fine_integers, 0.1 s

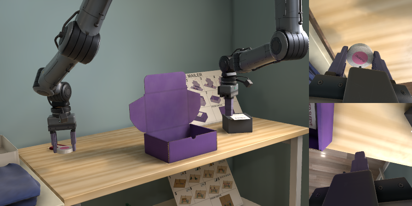R 359 -247 135, 0 1 -100, 63 -78 -1, 0. L 362 439 80, 1 -1 -100, -19 -98 1, 56. Base. Camera -914 531 450, 93 -33 -17, -34 -94 -4
35904,-24732,13534,-29493,-10497,-92,0,36183,43910,7987,31211,-2935,207,5580,0,0,0

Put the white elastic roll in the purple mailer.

35903,-24788,13540,-29505,-10500,-92,0,34902,40108,11191,31164,-2940,116,4621,-5,-21,-2
